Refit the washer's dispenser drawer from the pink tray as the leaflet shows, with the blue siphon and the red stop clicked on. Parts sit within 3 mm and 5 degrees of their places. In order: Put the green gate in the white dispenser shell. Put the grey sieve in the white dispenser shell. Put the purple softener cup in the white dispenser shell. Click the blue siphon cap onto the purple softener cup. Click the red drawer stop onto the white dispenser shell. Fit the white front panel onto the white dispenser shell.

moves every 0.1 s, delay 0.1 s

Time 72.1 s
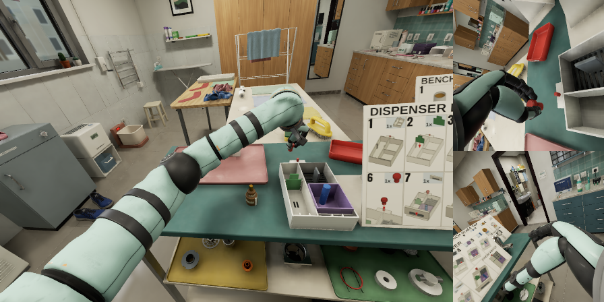C534 R623535217500539592600501499081t513490603i518589604m503590605e587575130 L551579368487596526416503446013t513474604i520451605m505445605e469557320 E525521

L510507489
L502508496
L498505500
hold
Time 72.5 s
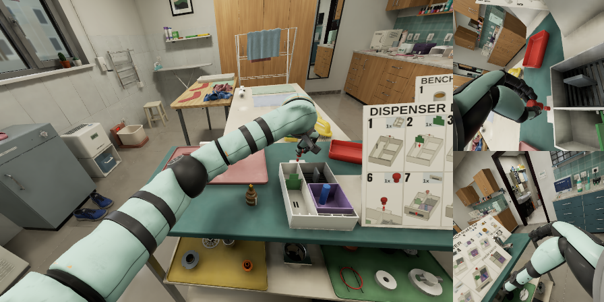C534 R623535217500539592600501499081t513490603i518589604m503590605e587575129 L554582365487596526416503446013t513474604i520451605m505445605e471558319 E525521

hold
hold
L498497499498500500500
L498498499496500500500
L498501499
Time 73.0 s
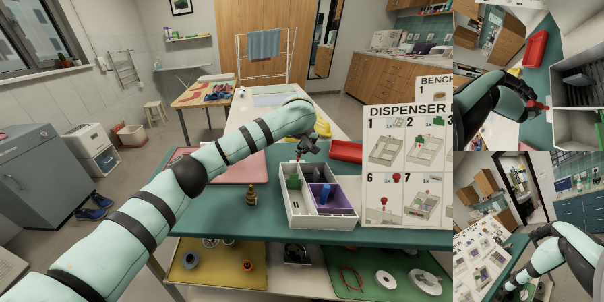C534 R623535217500539592600501499081t513490603i518589604m503590605e587575130 L553582365487596524416502447013t513474604i520451605m505445605e472558319 E525521

L498504499
L498504500
L498504500
L499504499
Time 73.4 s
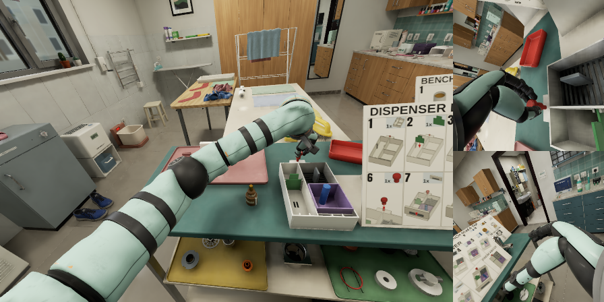C534 R623535217500539592600501499081t513490603i518589604m503590605e587575130 L553584365487597522416501446013t513474604i520451605m505445605e471559319 E525521

L499503499
hold
hold
Lt499491497
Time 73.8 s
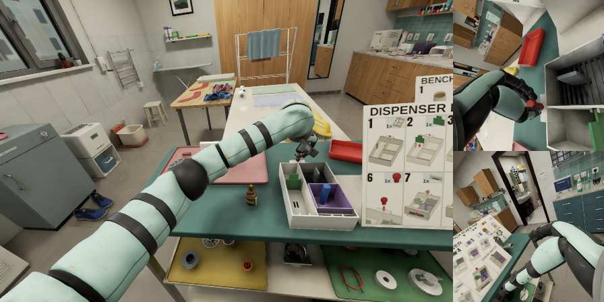C534 R623535217500539592600501499081t513490603i518589604m503590605e587575130 L553586365487597522416501446013t513474604i520451605m505445605e471560319 E525521

hold
L498499499t499489496m501507497
L498501499t501483494i499506498m500510496
L499502499t501482494
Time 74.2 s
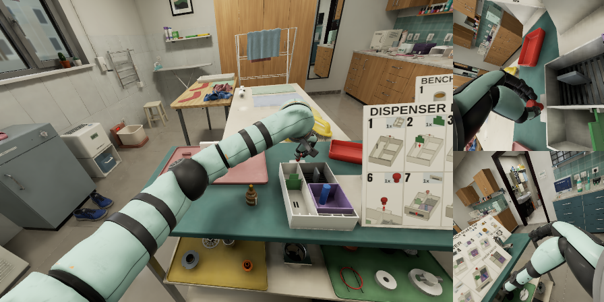C534 R623535217500539592600501499081t513490603i518589604m503590605e587575130 L553586365487597522416501446013t512473604i520451604m505445605e471560319 E525521

L499502499i499506498m499511496
L498502499
L498503500m500512496
L499504500
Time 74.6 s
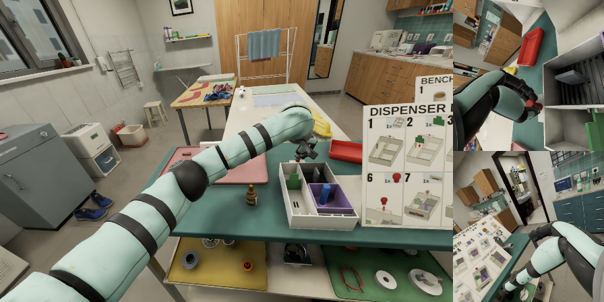C534 R623535217500539592600501499081t513490603i518589604m503590605e587575130 L553587365488597523416502447011t512472604i520453604m504445605e471561319 E525521

L499504500
L498504500
L498504500
hold
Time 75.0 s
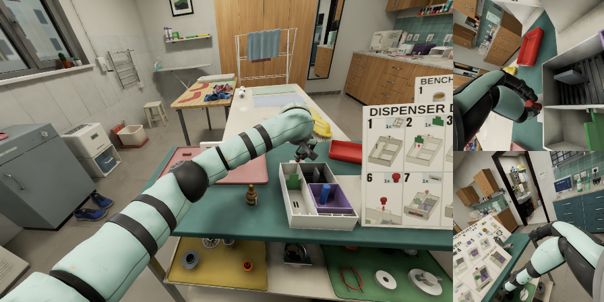C533 R623535217500539592600501499081t513490603i518589604m503590605e587575130 L553588366488597523416502447010t511472604i519455603m505445605e471561319 E525521

L499500500t503483494i499501500m500513495
L499498500
L498496500
L498494500
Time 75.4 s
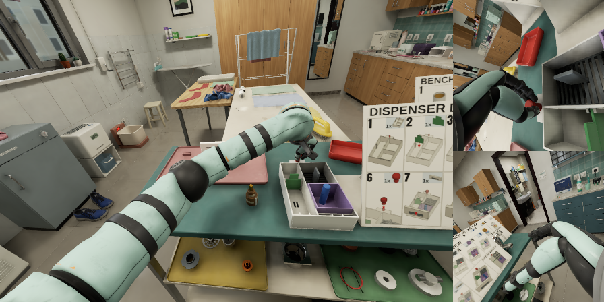C534 R623535217500539592600501499081t513490603i518589604m503590605e587575130 L553587365487597522416501447010t511472604i519455604m505445605e471561319 E525521

Lt503485495i500502500
Lt503483494i500503499m499514494
hold
Lt502482494i499504499m499515494
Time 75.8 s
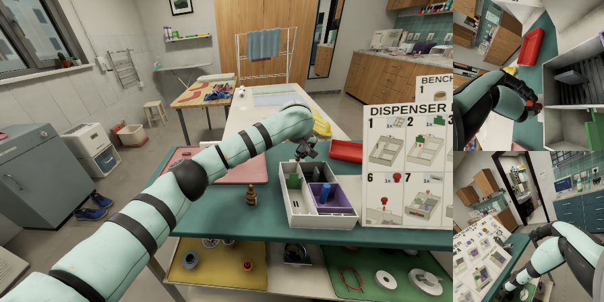C534 R623535217500539592600501499081t513490603i518589604m503590605e587575129 L553587365487597522415501447009t512471604i519455604m505444605e471560319 E525521

hold
L499499499
L499501499t502483494
L499501499t501492498i500501500m500507498
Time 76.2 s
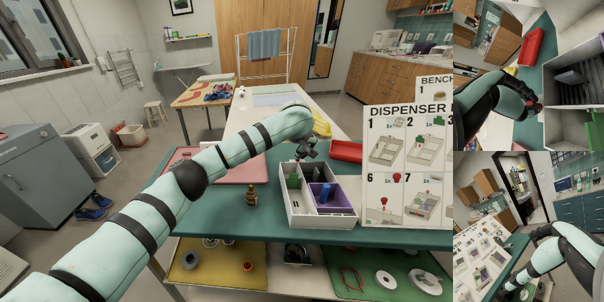C534 R623535217500539592600501499081t513490603i518589604m503590605e587575129 L553587365487597522416501447008t512471604i519455605m504445606e471561319 E525521

Lt500501500i500499500m500499500
Lt500501500i500499500
Lt500502500i500498500m500499500
Lt500502500i500497500m500498500
Lt500504500i500495500m500496500
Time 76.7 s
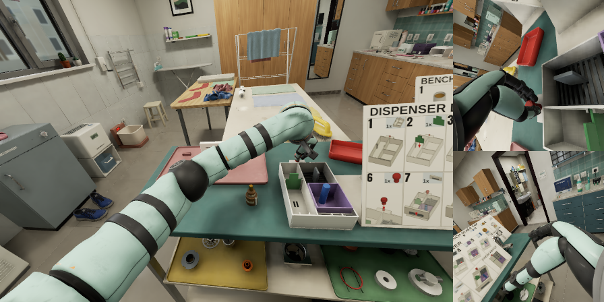C534 R623535217500539592600501499081t513490603i518589604m503590605e587575130 L553587365487597522416501446013t512473604i519454605m504443606e471561319 E525521

Lt500507500i500489501m500494500
Li501489501m501497500
Lm501500499
Lm501503499
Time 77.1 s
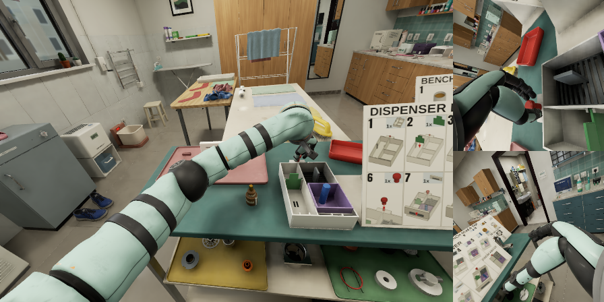C534 R623535217500539592600501499081t513490603i518589604m503590605e587575130 L553588365487597522416501446027t512480604i520443606m505438606e471561319 E525521

hold
hold
L497493500
L495485501499498499500t501501500i500499500
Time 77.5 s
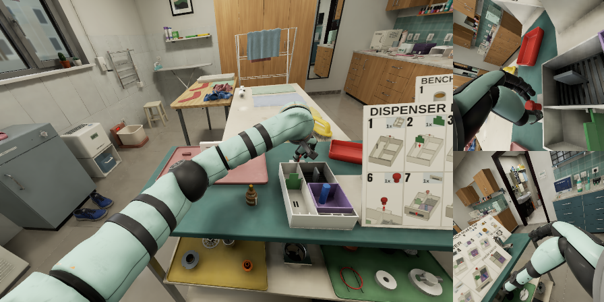C534 R623535217500539592600501499081t513490603i518589604m503590605e587575129 L553587365487597522416501446027t512481604i520441606m506440605e471561319 E525521

L484482508496494497500m500499500
L469484517492490495500i500499500
L460488522491487493500t500501500
L457491523491486492500
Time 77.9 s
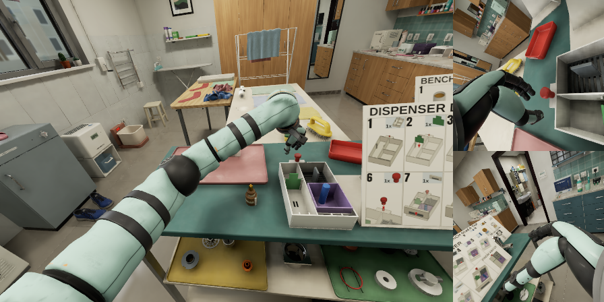C534 R623535217500539592600501499081t513490603i518589604m503590605e587575130 L542580372492599511424501435029t513481604i520440606m506439605e464558322 E525521

L458492522491486491500e472498506
L460494521492486491500e473498505
L461495520492486491500
L460496520492486491500
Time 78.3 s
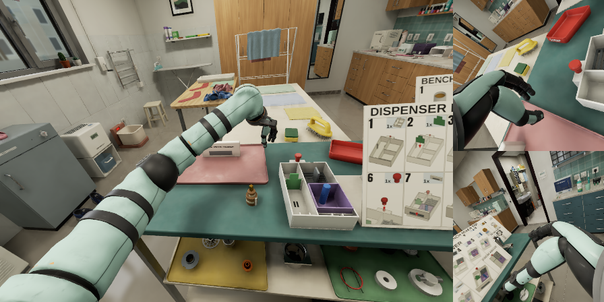C534 R623535217500539592600501499081t513490603i518589604m503590605e587575129 L525578381505600497440501420030t513482604i520440606m506439605e451558324 E525521

L460496521493486490500
L460497521494486490500
L460498520495487490500
L460499520495487489500
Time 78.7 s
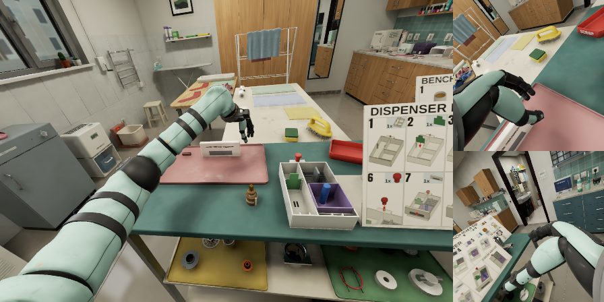C534 R623535217500539592600501499081t513490603i518589604m503590605e587575129 L508577391522597490458500409030t513482604i520440606m506439605e440559324 E525521

L458500520496486488500
L458501520497486488500
L460503519497487490500
L465505517498488491500
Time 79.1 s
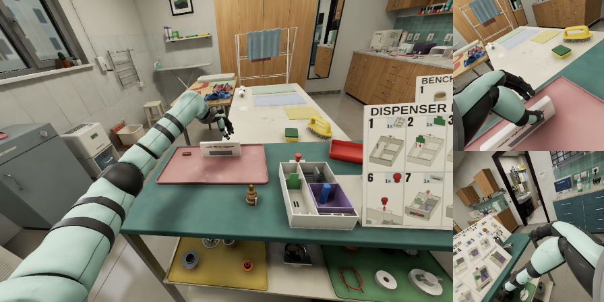C534 R623535217500539592600501499081t513490603i518589604m503590605e587575129 L493578399539592490476500403030t513482604i520440606m506439605e432561323 E525521

L475506512499491493500
L488508505499495496500
L496505501500498498500
hold
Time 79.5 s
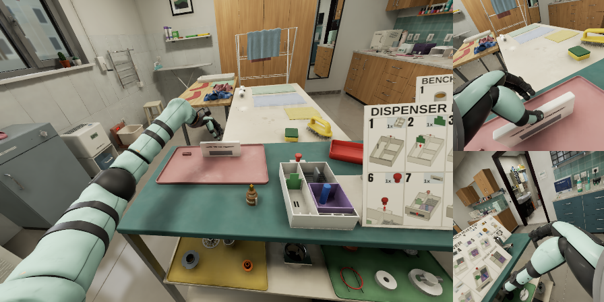C534 R623535217500539592600501499081t513490603i518589604m503590605e588575129 L485582404548587493487499401030t513482604i520440606m506439605e427564321 E525521

hold
hold
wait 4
L500507498
L499516497t500497500i500503500m500503500
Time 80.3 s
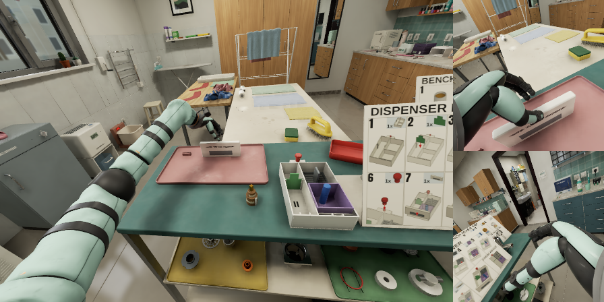C534 R623535217500539592600501499081t513490603i518589604m503590605e587575129 L485583404548587493487500401030t513482604i520440606m506439605e426565321 E525521

L498517497m500501500
L499512498t500493499i499505499m500503499
L499506499t500499500i500502500m500501500
Lt500496499i500503499m500503499
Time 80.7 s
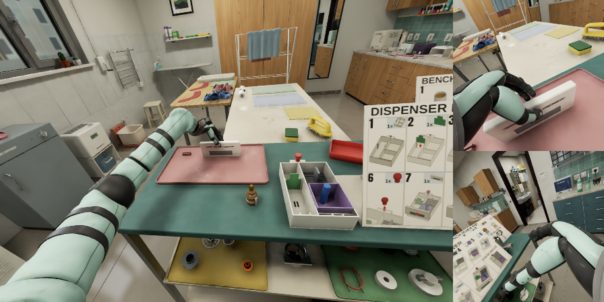C534 R623535217500539592600501499081t513490603i518589604m503590605e588575129 L485589404548588493487500401021t513477604i520444605m506442605e425568320 E525521

Lt500501500i500499500m500501500
Lt500499500i500502500m500502500
Lt500498501i500503501m500503501
Li500504501m500504501
Lt500496500i500505500m500504500
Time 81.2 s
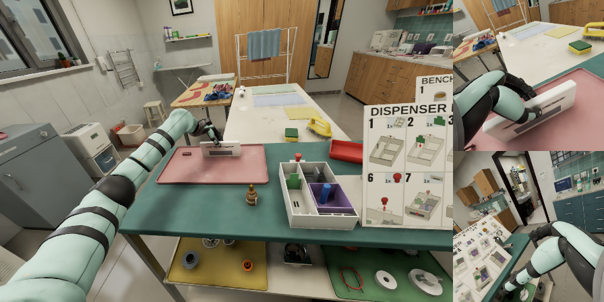C534 R623535217500539592600501499081t513490603i518589604m503590605e588575129 L484589404548588493487500401017t513476604i520446606m506445605e425568320 E525521

Lt500495500i500507499m500505500
Lt499500500i500502499m500505500
Lt500499500i500502500m500501500
Lt500493498i499504499m500501499
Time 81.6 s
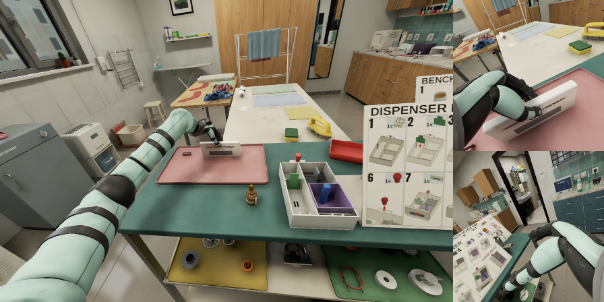C534 R623535217500539592600501499081t513490603i518589604m503590605e588575129 L485589404548587493487500401014t513476605i520449606m506450606e425568320 E525521

Lt501488496i499506498m499502498
Lt501486496i499507498m499504498
L500498499
L500494499t501489497m500505498
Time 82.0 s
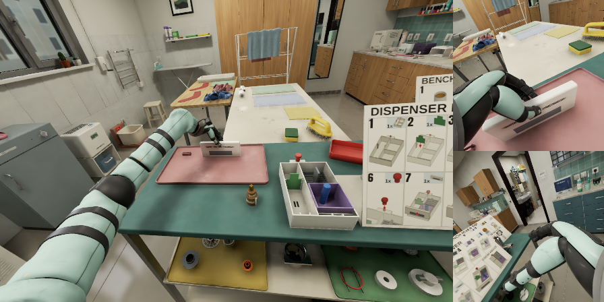C534 R623535217500539592600501499081t513490603i518589604m503590605e588575129 L485589404548587493487500401011t513473604i521450606m505449605e425568320 E525521

L499489499i498507497
L499484499
L499482498
L499487499
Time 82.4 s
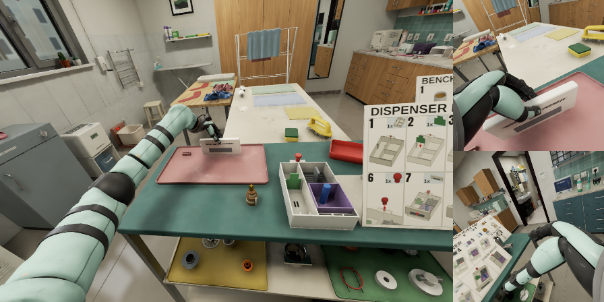C534 R623535217500539592600501499081t513490603i518589604m503590605e587575129 L485584403548587493487500401011t512474604i520450605m505449605e426566321 E525521

L499494499
hold
hold
L503491494
L507484488
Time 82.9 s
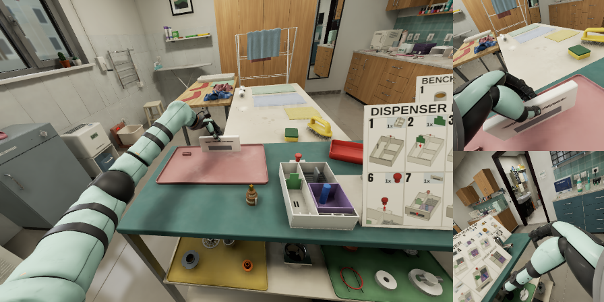C534 R623535217500539592600501499081t513490603i518589604m503590605e588575129 L485582403548587493487499401011t512474604i520450605m505449605e425565321 E525521

L515481477
L522481466
L526482461
L528484459499500500500
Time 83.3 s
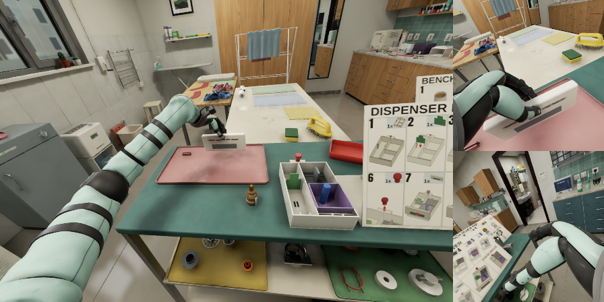C534 R623535217500539592600501499081t513490603i518589604m503590605e588575129 L492575392548588494487500401011t512474604i520450605m505449605e421564320 E525521

L528487458499499500500
L529488458
L529489458499500501500t503489497
L528491458
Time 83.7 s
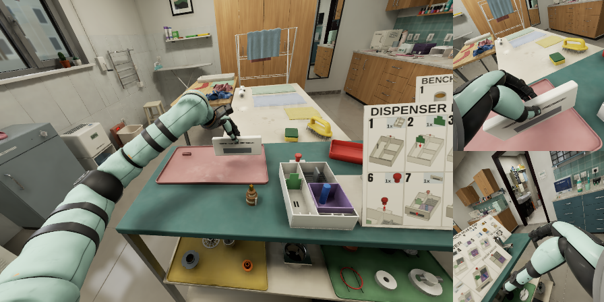C534 R623535217500539592600501499081t513490603i518589604m503590605e588575129 L505570374547588494489500401011t512474604i520450605m505449605e421561320 E525521

L529491457
L529492457499500500500
L529494457
L529495457
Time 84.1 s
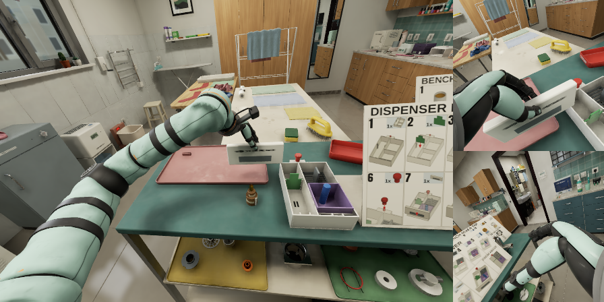C534 R623535217500539592600501499081t513490603i518589604m503590605e587575130 L518567355547588494490499401011t513474605i520450605m505449605e428558322 E525521

L528495457499500500500
L528496458
L528498458499500501500
L528499458
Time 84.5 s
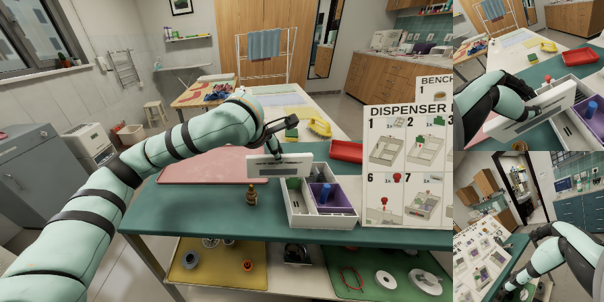C534 R623535217500539592600501499081t513490603i518589604m503590605e587575130 L531566336547588494490498401011t513474605i520450605m505449605e440553324 E525521

L528501458
L528505458499499500500
L526509461
L522513466500500500500
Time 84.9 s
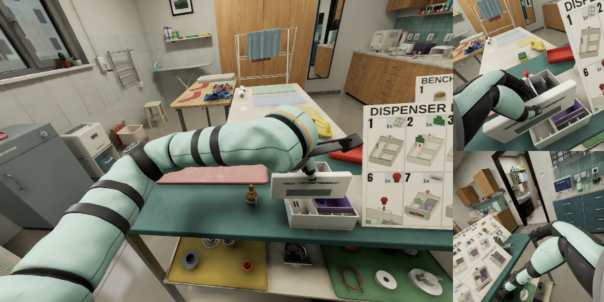C534 R623535217500539592600501499081t513490603i518589604m503590605e587575130 L542568320546589494491498400011t513474605i520450605m505449605e452549324 E525521

L514518477t501488496e522510496
L506521488
L501518495
L499511498
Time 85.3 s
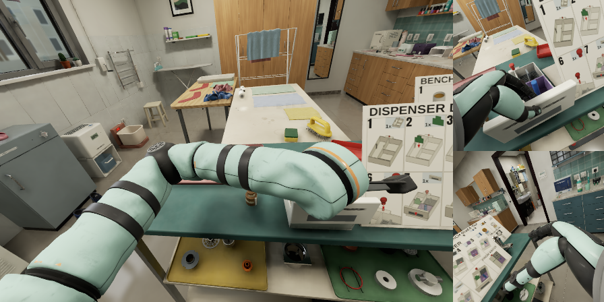C534 R623535217500539592600501499081t513490603i518589604m503590605e587575130 L549578309545589494491498400011t513474604i520450605m505449605e462553322 E525521

L498505499
hold
hold
hold
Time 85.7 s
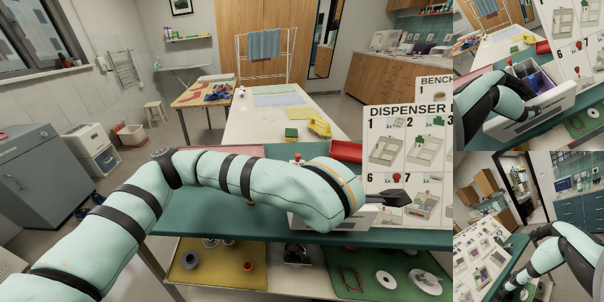C534 R623535217500539592600501499081t513490603i518589604m503590605e587575130 L549580309546589494491498400011t513474604i520450605m505449605e462554322 E525521

hold
hold
L498498500
L497498501
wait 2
L499498499
